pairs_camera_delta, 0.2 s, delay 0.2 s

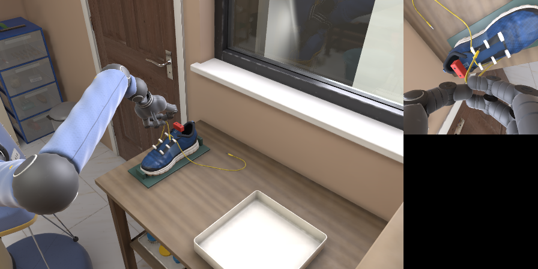R -147 -56 1338, 24 32 92, -92 37 11, 0, tips 0 -8 159, 15 4 160, -15 4 160. Base. Camera 961, -2 -81 -59

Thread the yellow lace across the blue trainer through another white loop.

position x=+0 y=+0 z=+0 thumb thumb_x=+0 thumb_y=+8 thumb_z=-5 index index_x=+0 index_y=-6 index_z=-4 middle middle_x=+0 middle_y=-5 middle_z=-4 | base forward=+0 left=+0 turn_left=+0.0
